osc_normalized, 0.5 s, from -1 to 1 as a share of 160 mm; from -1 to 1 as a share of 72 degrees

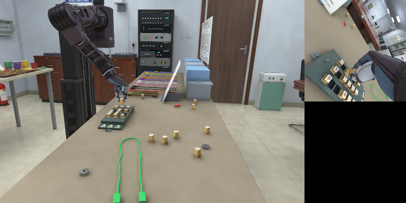R 255 -325 81, 4 -24 -97, 100 5 3, 3, tips 13 27 105, 14 49 106, 6 37 57, -8 35 50, -18 34 46. Base. Camera 508 -1284 359, -11 95 -28, 99 11 1

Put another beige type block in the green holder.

[-0.025, 0.028, -0.138, 0.004, -0.002, -0.034, 1.00, 0.000, 0.000, 0.000, 0.000, 0.000, 0.000, 0.000, 0.000, 0.000, 0.000, 0.000, 0.000, 0.000, 0.000, 0.000, 0.000, 0.000, 0.000]
